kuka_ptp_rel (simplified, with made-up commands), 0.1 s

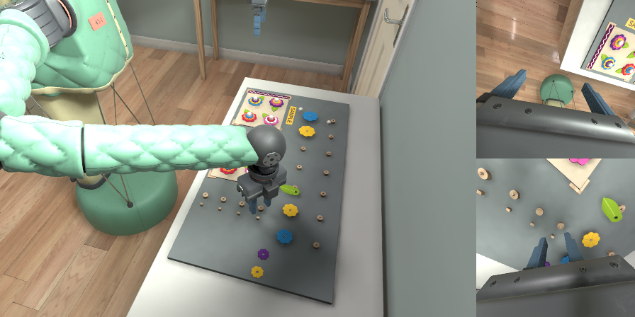R joints 104 64 -115 94 -85 77 -106, 793 -516 60, 0 0 -100, 72 69 0, 34. L joints 94 49 -84 118 -84 96 -110, 668 176 208, 0 0 -100, 0 -100 0, 110. Torso joints 580. Camera 839 -1006 739, -14 68 -72, 98 21 0

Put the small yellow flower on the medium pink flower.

R: PTP_REL {A1 0.51, A2 0.53, A3 -0.58, A4 -1.93, A5 0.80, A6 0.14, A7 -3.13}
L: PTP_REL {A1 0.12, A2 -0.01, A3 0.08, A4 -0.04, A5 0.15, A6 0.11, A7 -0.01}
SET_torso({t1 -2.0})
